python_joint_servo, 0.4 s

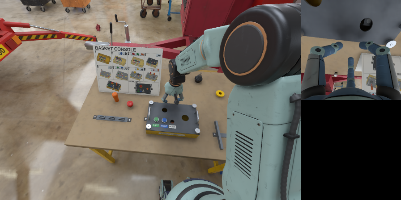R joints -16 29 106 -4 34 -48, 481 140 102, 9 1 -100, 38 92 5, 47, tips 0 -31 147, 28 16 147, -27 16 147. Torso joints 310. Base. Camera 41 217 701, 57 5 -82, 10 -100 0
arm.servo_j([-0.287, 0.513, 1.856, -0.071, 0.597, -0.838])
arm.gripper.move(0.047)
arm.move_thumb(0.000, -0.031, 0.147)
arm.move_index(0.028, 0.016, 0.147)
arm.move_middle(-0.027, 0.016, 0.147)
torso.move(0.310)
base.move(0.000, 0.000, 0.000)

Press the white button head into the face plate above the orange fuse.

arm.servo_j([-0.285, 0.525, 1.841, -0.070, 0.602, -0.841])
arm.gripper.move(0.048)
arm.move_thumb(0.000, -0.032, 0.147)
arm.move_middle(-0.028, 0.016, 0.147)
base.move(0.011, 0.000, 0.000)
